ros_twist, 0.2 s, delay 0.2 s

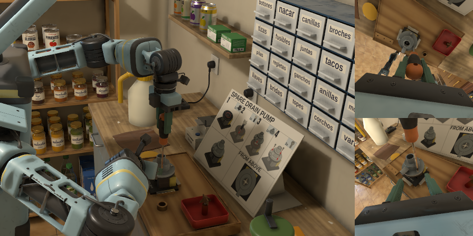R 420 -78 152, 54 65 -53, 77 -64 1, 56. L 476 -36 269, 0 0 -100, 23 -97 0, 32. Base. Camera 79 -1225 877, 32 85 -42, 94 -33 3

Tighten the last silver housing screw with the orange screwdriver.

right_twist: {linear: {x: 0.000, y: 0.000, z: 0.000}, angular: {x: 0.00, y: 0.00, z: 0.00}}
right_gripper: {position: 0.056}
left_twist: {linear: {x: -0.011, y: 0.008, z: -0.002}, angular: {x: 0.02, y: 0.01, z: 2.13}}
left_gripper: {position: 0.000}
cmd_vel: {linear: {x: 0.000, y: 0.000}, angular: {z: 0.00}}
